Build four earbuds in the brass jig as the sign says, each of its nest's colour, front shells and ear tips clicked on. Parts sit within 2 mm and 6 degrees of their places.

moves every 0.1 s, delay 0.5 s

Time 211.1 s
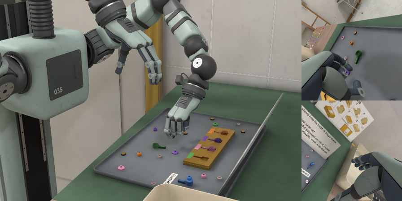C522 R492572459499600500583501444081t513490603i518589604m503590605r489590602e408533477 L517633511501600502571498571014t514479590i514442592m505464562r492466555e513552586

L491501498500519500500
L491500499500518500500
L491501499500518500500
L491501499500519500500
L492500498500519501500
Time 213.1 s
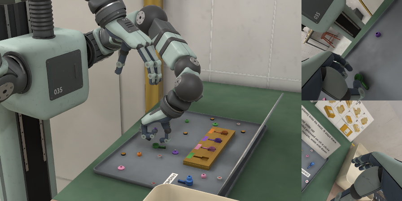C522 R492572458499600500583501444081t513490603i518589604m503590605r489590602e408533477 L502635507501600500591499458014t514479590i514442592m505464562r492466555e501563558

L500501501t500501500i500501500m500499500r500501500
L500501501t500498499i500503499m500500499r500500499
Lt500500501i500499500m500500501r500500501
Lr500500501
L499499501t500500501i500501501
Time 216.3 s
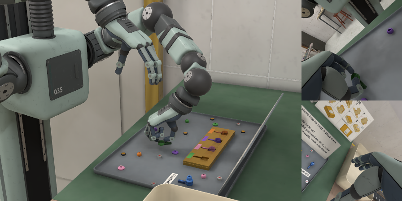C522 R492572458499600500583501444081t513490603i518589604m503590605r489590602e408533477 L506634504502600498600498493006t515474591i515449592m505462556r492465550e506561564

L506498496499481499500e506498510
L506498496499482499500e505498510
L507498496500482498500e503497508
L507498496500481498500e502497506
L506498495500481499500
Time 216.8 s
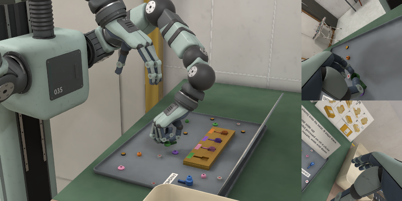C522 R492572459499600500583501444081t513490603i518589604m503590605r489590602e408533477 L510634501505600498595495530006t515474591i515449592m505462556r492465550e508558569

L506498495500481499500
L506498496500481498500
L506499496500481498500
L506499495500481499500
L507499495500481499500
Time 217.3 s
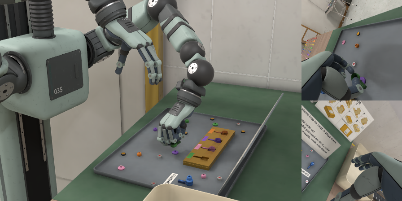C522 R492572459499600500583501444081t513490603i518589604m503590605r489590602e408533477 L514633498508600500579494561006t515474591i515449592m505462556r492465550e510556574

L507499495501481498500
L506499495501482498500
L506499495500482498500
L507499496500481499500
L507499496501481499500
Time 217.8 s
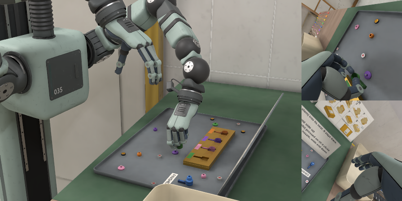C522 R492572459499600500583501444081t513490603i518589604m503590605r489590602e408533477 L518632495510599503552492585006t515474591i515449592m505462556r492465550e509553576

L507499495501481499500
L506499495501481498500
L507499496501481498500
L507499496501482499500
L507500495501482499500
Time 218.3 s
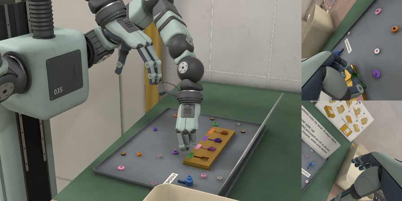C522 R492572459499600500583501444081t513490603i518589604m503590605r489590602e408533477 L522632492510599508518490598006t515474591i515449592m505462556r492465550e507551575

L507500495501481499500
L507500496501481499500
L507499496501481499500
L507500495501481499500
L507500495502481500500
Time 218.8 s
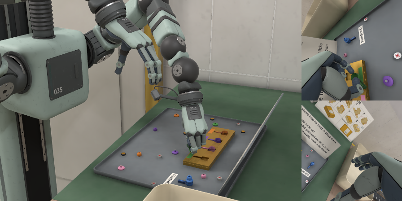C522 R492572459499600500583501444081t513490603i518589604m503590605r489590602e408533477 L526632489508599513483488598006t515474591i515449592m505462556r492465550e503550571

L507500496502481500500
L506500496501483499500
L506500497501484499500
L505499498501488500500
L503499499501491500500
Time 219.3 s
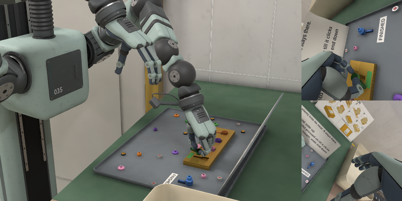C522 R492572459499600500583501444081t513490603i518589604m503590605r489590602e408533477 L530633486503598518449486585006t515474591i515449592m505462556r492465550e498553563

hold
L500500501
hold
hold
L500501502
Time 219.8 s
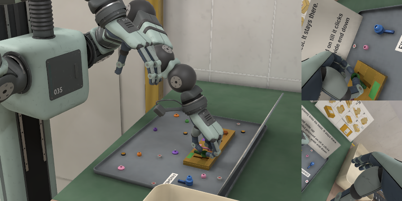C522 R492572458499600500583501444081t513490603i518589604m503590605r489590602e408533477 L533633484498598520427485567006t515474591i515449592m505462556r492465550e493558554

L500503502499499499500
L499503502
L499503501t499496498
hold
L499501501
L499500501
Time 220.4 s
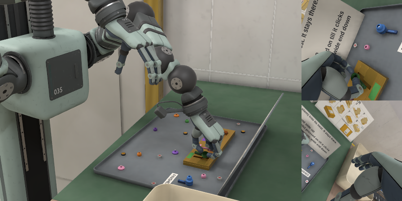C522 R492572458499600500583501444081t513490603i518589604m503590605r489590602e408533477 L533633484498598520425485565006t515474591i515449592m505462556r492465550e492559553

L500501501499500501500
L501501502495500502500
L501500504489500503500e521496519
L501500504486499504500e525496525
L501501504487499504500e522498523
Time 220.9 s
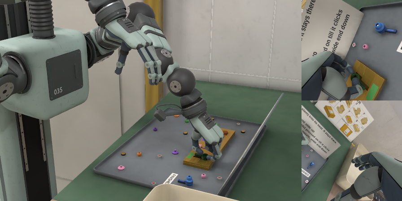C522 R492572458499600500583501444081t513490603i518589604m503590605r489590602e408533477 L533635484498598520425486564006t514474590i515449592m505462556r492465550e492560553

L500501503492500502500e513500513
L499501501
hold
hold
L500500502500499500500t501498499i501503499
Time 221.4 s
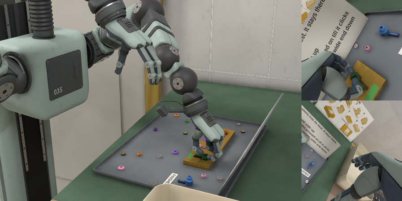C522 R492572459499600500583501444081t513490603i518589604m503590605r489590602e408534477 L533635484493600504425492566006t513474590i515449592m505462556r492465550e499558560

Lt500499500i500501500
L500500501500499500500t500501500i500499500
hold
Lt500501500i500498500
L499499501t500502500
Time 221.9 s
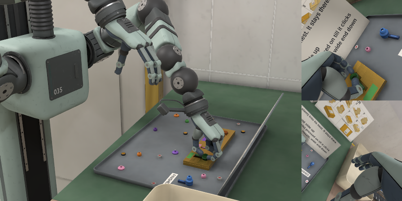C522 R492572458499600500583501444081t513490603i518589604m503590605r489590602e408533477 L533635484492600500425494566006t514474590i515449592m505462556r492465550e503557563

L499496502t499504500i499497500
L499493501t499506501i499494500m500500502r500500502
L500492501t500503501m500501504r500501503
L500493501m500501504r500501504
L500495501t501499500m500501504
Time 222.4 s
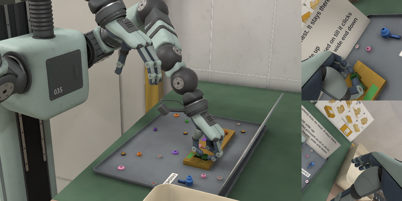C522 R492572458499600500583501444081t513490603i518589604m503590605r489590602e408533477 L533635484492600500424494565008t514475590i515448592m505462556r492465550e502557563

Lr500500502
Lm500500502r500500502
hold
L500500502500500499500t500498500i500503499
L500500504500501495500t501495500i501506500
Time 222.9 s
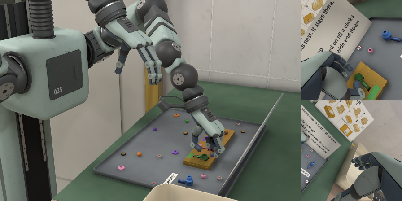C522 R492572458499600500583501444081t513490603i518589604m503590605r489590602e408533477 L533633484492600500424494565015t514480591i514442592m505463560r492466553e502556564

L501500506500501492500
L501500505499500494500i500505500
L500499503t500498500i501506500
Li501506500
Lt500498500i501505500
Lt500497500i501506500
Lt500497500i501505499
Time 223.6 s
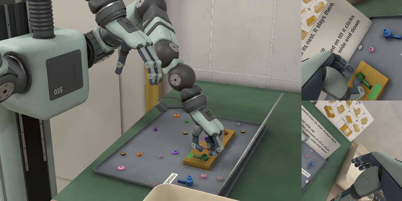C522 R492572458499600500583501444081t513490603i518589604m503590605r489590602e408533477 L534633485498600500424499566008t515476591i515446592m505464562r492466556e501555564

Lt500496500i500504499
L500501501t500496500
L499503501t500495500
L499503502t500495500
L500502502t500495500
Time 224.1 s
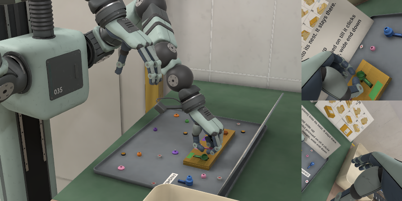C522 R492572458499600500583501444081t513490603i518589604m503590605r489590602e408533477 L534633486500600499424501565001t515473591i516454592m505464562r492466556e501554564

L501502502t500499499i500502499
L501502503t500498498i500503498m500500498r500500498
L500501503i501503498m500500497
L500501503r500500497
Lm500500498
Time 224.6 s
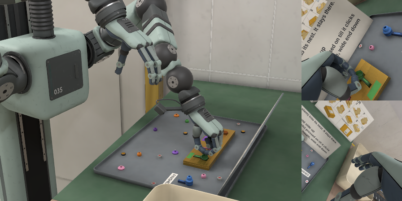C522 R492572458499600500583501444081t513490603i518589604m503590605r489590602e408533477 L534634486500600499424501565000t515467591i516457592m505464562r492466556e501555564

Lm500500498r500500498
L500497501r500499498
L500494501
L500491501m500500499
L500490501
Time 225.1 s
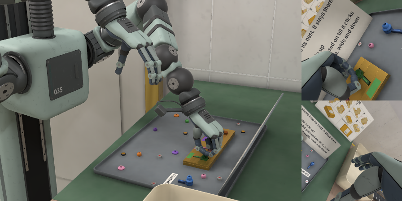C522 R492572458499600500583501444081t513490603i518589604m503590605r489590602e408533477 L534635486500600499424501565000t514467591i516458591m506464560r492466554e502555565

L499493501
hold
hold
L490500503500503500500
L478500506500506500500t500500499i500499499m500500501r500500501
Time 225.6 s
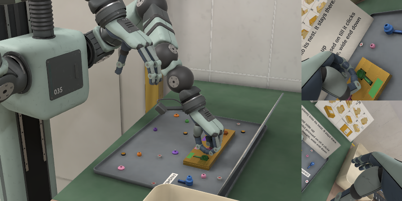C522 R492572458499600500583501444081t513490603i518589604m503590605r489590602e408533477 L535633487500600499424501565000t514467591i517458591m506464558r492465551e502554565

L464501509500508500500t500506500i499493501m500500503r500501503
L456504510500510500500t500510500i498488501m500500505r500501504
L455507510500511500500i498488500
L458509509500510500500i499493500r500500502e499496503
L468508507500508500500
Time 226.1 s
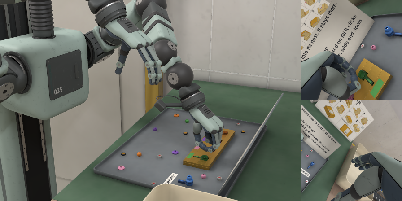C522 R492572458499600500583501444081t513490603i518589604m503590605r489590602e408533477 L533632487500600499425501567000t514467591i517458591m506464557r492465551e501553566

L477506506500506500500
L488503504
hold
hold
hold
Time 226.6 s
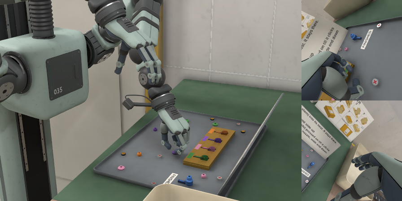C522 R492572459499600500583501444081t513490603i518589604m503590605r489590602e408533477 L511635492501600499438501579009t514476590i515445591m506464562r492466555e499547569

hold
L500502501t500498500i500502500
L500505500i500502499
L500505500t500498499i500502499m500500498r500500498
L500504501t500498500i500502500m499500500r500500501
L499503502t500499500i500502500m500500499r500500499
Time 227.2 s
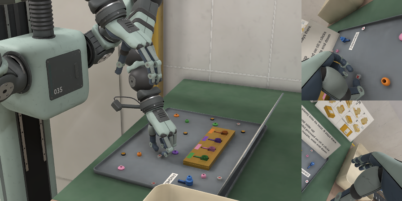C522 R492572458499600500583501444081t513490603i518589604m503590605r489590602e408533477 L505637493501600499443501582010t514477590i515444592m506464562r492466555e499547569

Lm500500499r500500499
Lt500501500i500500501m500500501r500500501
Lt500499500i500502500m500500501r500499500
Lt500500501i500501500r500500501
Lt500496500i500504500
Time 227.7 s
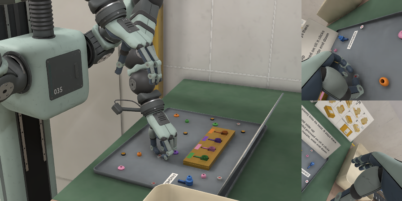C522 R492572458499600500583501444081t513490603i518589604m503590605r489590602e408533477 L506639493501600499443501582006t514474590i515447591m505464561r492466555e499548568

Lt500496500i501505500
Lt500496500i501505500
Lt500499500
Lt500500499i500502499r500500499
L500500501m500500498r500500498
Lt500498499i500503499
L500499501i500502499m500500498r500500498
L500497501
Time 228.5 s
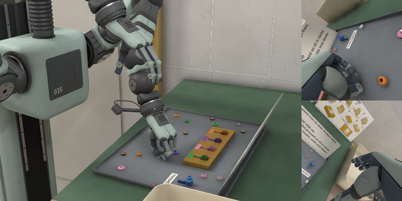C522 R492572458499600500583501444081t513490603i518589604m503590605r489590602e408533477 L505639493501600499443501582001t514471591i515452592m505464562r492466555e499548568

L499494501
L499492501t501497499m500500498r500499499
L499494501
L500497501
hold
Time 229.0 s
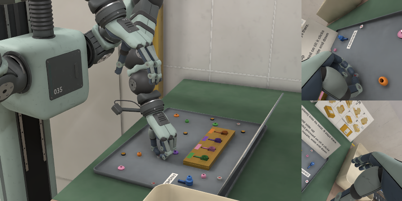C522 R492572458499600500583501444081t513490603i518589604m503590605r489590602e408533477 L506639493501600499443501582001t514472590i515453592m505464560r492466553e499548568

hold
L508497502
L519494503
L530493505
L538493507
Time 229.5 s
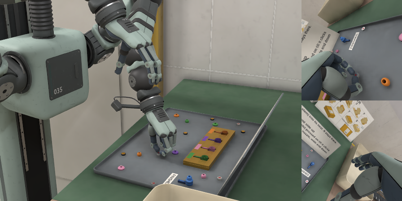C522 R492572459499600500583501444081t513490603i518589604m503590605r489590602e408533477 L505637493501600499443501582000t515471591i515453592m506464558r492465552e498547569

L541493507
L541494506
L538497506
L535499506
L527499505
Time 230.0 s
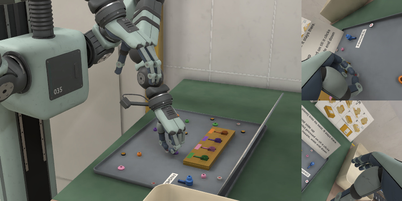C522 R492572458499600500583501444081t513490603i518589604m503590605r489590602e408533477 L513635494501600499443501582000t515471591i515453592m506464558r492465552e501547572

L519499503
L509499502
hold
L499500501
hold
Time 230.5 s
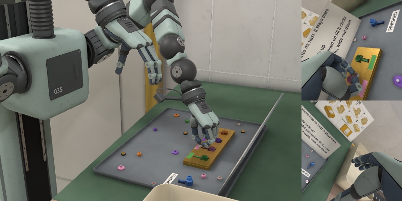C522 R492572459499600500583501444081t513490603i518589604m503590605r489590602e408533477 L535633496501600499443501582000t515471591i515453592m506464558r492465552e508550578

hold
hold
L499499500
hold
hold
hold
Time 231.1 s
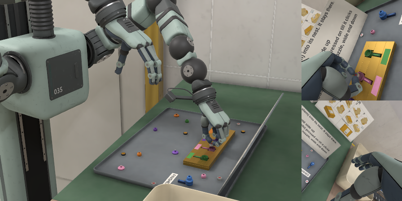C522 R492572459499600500583501444081t513490603i518589604m503590605r489590602e408533477 L540633497501600499443501582000t515471591i515453592m506464558r492465552e509552579

L499502501
L500504500
L500503500
L501502500
L501501501
L501501501
L500501501500500500500
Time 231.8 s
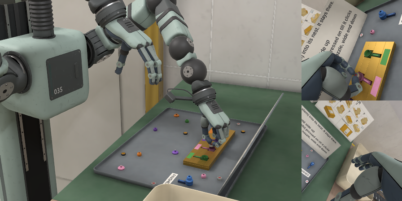C522 R492572459499600500583501444081t513490603i518589604m503590605r489590602e408533477 L540633497501600499443501582000t515471591i515453592m506464558r492465552e509552578

hold
hold
hold
L499499501500499500500t500499500i500501500
Lt499500500i500501500
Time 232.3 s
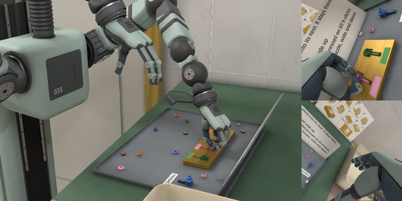C522 R492572459499600500583501444081t513490603i518589604m503590605r489590602e408533477 L541635496501600499443501582000t515471591i515453592m506464558r492465552e510553578

Lt500501500i500499500
hold
Lt501502500i500498500
Lt500505500i499494500m500500502r500501502
L500496501t500505500i499493500m500500503r500501503
L500493502500499500500m500500504
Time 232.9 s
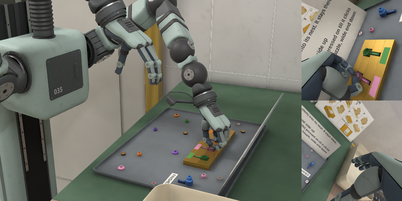C522 R492572459499600500583501444081t513490603i518589604m503590605r489590602e408533477 L540635496501600500442501581000t514471591i515453592m506464558r492465552e510553578

L505494510500498500500r500500502
L510497520500496500500
L517499531500493500500e509500522
L523500539500491500500
L524501543500491500500
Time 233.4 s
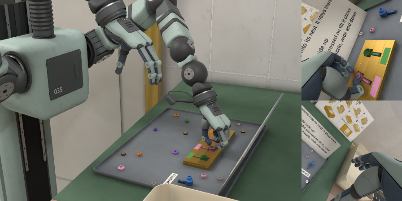C522 R492572459499600500583501444081t513490603i518589604m503590605r489590602e408533477 L541634497501600500442501581008t515476591i515446592m506464560r492466554e509553578

L524501544500491500500
L524502544500491500500
L524504543500491500500
L523505540500491500500
L520506536500492500500
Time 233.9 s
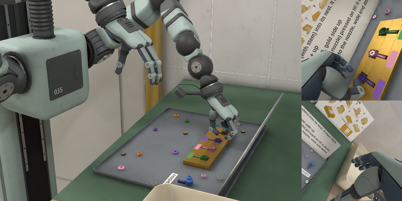C522 R492572459499600500583501444081t513490603i518589604m503590605r489590602e408534477 L549633511501600500433501574010t515477591i514445592m506464562r492466555e512551587

L515505528500494500500
L510502519500496500500
L505500510
hold
hold
